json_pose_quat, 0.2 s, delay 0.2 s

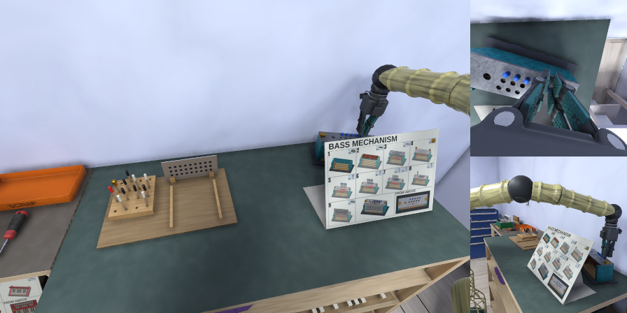R 900 -640 141, -3 1 -100, -22 -97 -1, 9. Base. Head -5 41. Camera 135 -9 693, 75 -7 -65, -9 -100 0
{"arm": {"position": [0.900, -0.640, 0.141], "rotation": [0.005, -0.993, 0.113, 0.016], "gripper": 0.009}, "base": [0.000, 0.000, 0.000], "head": [-0.091, 0.712]}

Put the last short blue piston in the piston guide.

{"arm": {"position": [0.900, -0.641, 0.141], "gripper": 0.015}}
